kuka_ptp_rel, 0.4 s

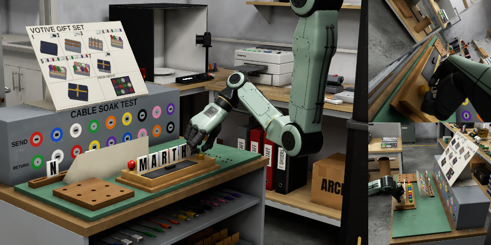R joints 29 -2 117 46 -105 -99, 467 -50 75, 34 -1 -94, 17 98 5, 6, tips 22 37 129, 24 71 130, 8 52 89, -14 48 79. Torso joints 727. Base. Camera -462 1568 627, 51 -83 -24, -85 -52 1

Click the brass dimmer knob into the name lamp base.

GRIP(0.2)
SET_thumb({thumb_x 0.1, thumb_y 4.1, thumb_z 0.1})
SET_index({index_x 0.5, index_y -5.8, index_z 0.1})
